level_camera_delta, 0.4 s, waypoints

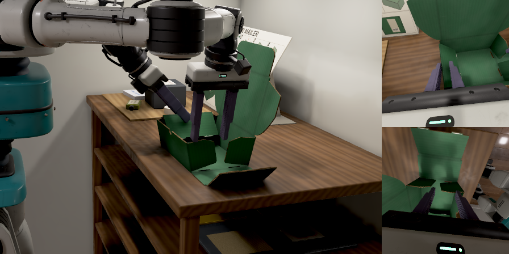R 54 342 1146, -8 98 19, -94 0 -35, 60. L -6 351 1336, 64 74 19, 34 -6 -94, 23. Base. Camera 430, 1 27 96, 100 -3 0

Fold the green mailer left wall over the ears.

R505504502500500499489 L503503502500500501491 B500500500
